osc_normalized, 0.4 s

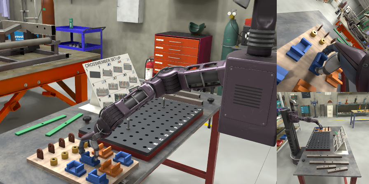R 556 114 29, 0 0 -100, 100 1 0, 43, tips 13 12 104, 20 67 105, 5 67 105, -8 34 53, -18 33 48. Base. Camera -101 828 588, 51 -80 -31, -84 -55 3

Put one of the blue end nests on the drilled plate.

[-0.001, -0.001, 0.182, 0.000, 0.000, 0.000, 0.31, 0.000, 0.000, 0.000, -0.001, -0.006, -0.001, 0.000, -0.007, -0.001, 0.000, -0.001, -0.007, 0.003, 0.001, -0.016, 0.000, 0.000, 0.000]
